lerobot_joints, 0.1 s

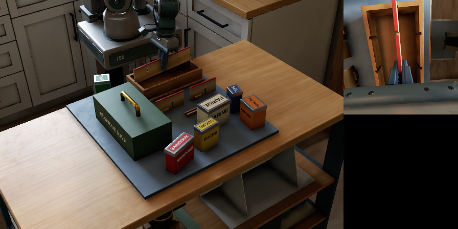R joints -57 23 -56 139 23 29 69, 379 11 91, 1 -14 -99, -100 -7 0, 4. Torso joints 548. Base. Camera 1726 -684 1015, -70 38 -60, 49 87 -3
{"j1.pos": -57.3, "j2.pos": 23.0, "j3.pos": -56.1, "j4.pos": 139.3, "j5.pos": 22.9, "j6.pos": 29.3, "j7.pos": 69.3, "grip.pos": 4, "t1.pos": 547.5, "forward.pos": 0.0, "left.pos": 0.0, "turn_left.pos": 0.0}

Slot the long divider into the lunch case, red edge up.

{"j1.pos": -56.8, "j2.pos": 23.6, "j3.pos": -55.6, "j4.pos": 139.4, "j5.pos": 23.2, "j6.pos": 28.6, "j7.pos": 69.0, "grip.pos": 0, "t1.pos": 547.5, "forward.pos": 0.1, "left.pos": 0.0, "turn_left.pos": 0.0}
